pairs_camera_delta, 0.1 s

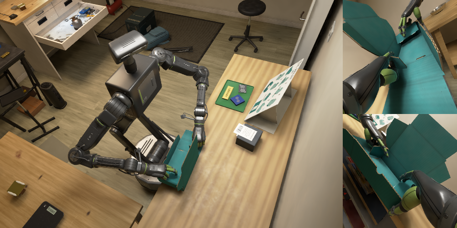R -25 336 1306, 45 59 67, 89 -29 -34, 94, tips 15 -8 124, 24 101 126, 6 101 125, -10 40 66, -21 40 59. L 148 208 1439, 3 85 52, 16 -52 84, 0, tips 22 -86 80, 26 -141 99, 6 -40 64, -10 -38 58, -22 -38 54. Base. Camera 2138, -11 -60 -79

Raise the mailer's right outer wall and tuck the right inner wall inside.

R: position x=+2 y=+0 z=+2 rotation rx=+1.5 ry=+1.0 rz=-1.2 grip=-1 thumb thumb_x=+0 thumb_y=+1 thumb_z=+1 index index_x=+0 index_y=+0 index_z=+0 middle middle_x=+0 middle_y=-1 middle_z=+0 ring ring_x=+0 ring_y=+0 ring_z=+2 little little_x=+0 little_y=+0 little_z=+0 | L: position x=+2 y=+4 z=+10 rotation rx=+1.5 ry=+0.0 rz=-0.3 thumb thumb_x=+1 thumb_y=-1 thumb_z=-2 index index_x=-3 index_y=+6 index_z=+6 middle middle_x=+0 middle_y=+0 middle_z=+0 ring ring_x=+0 ring_y=+0 ring_z=+0 little little_x=+0 little_y=+0 little_z=+0 | base forward=+0 left=+0 turn_left=+0.0
